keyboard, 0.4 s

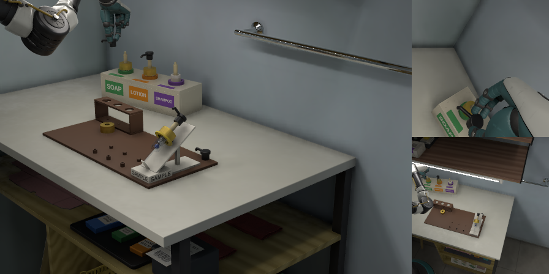R -288 458 2089, 0 100 0, 23 0 97, 17, tips 14 28 124, 24 59 125, 6 61 125, -10 43 56, -22 42 51. Base. Camera 1469, 0 35 94, 100 0 0

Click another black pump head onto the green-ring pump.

> a2 w2 x15 thumb 1 0 0
